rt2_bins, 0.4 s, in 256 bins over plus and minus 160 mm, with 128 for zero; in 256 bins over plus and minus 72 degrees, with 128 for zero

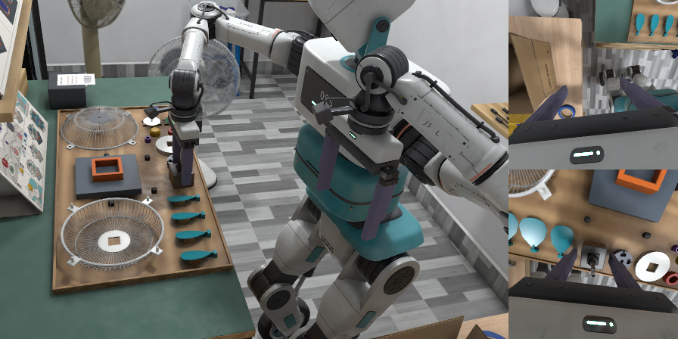R 385 -243 46, 1 0 -100, -9 -100 0, 78. L 281 279 307, 0 0 -100, 0 -100 0, 128. Base. Camera 788 803 865, -42 -70 -58, -89 45 10

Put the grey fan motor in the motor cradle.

0 128 128 128 128 128 128 164 128 128 128 128 128 128 0 128 128 128
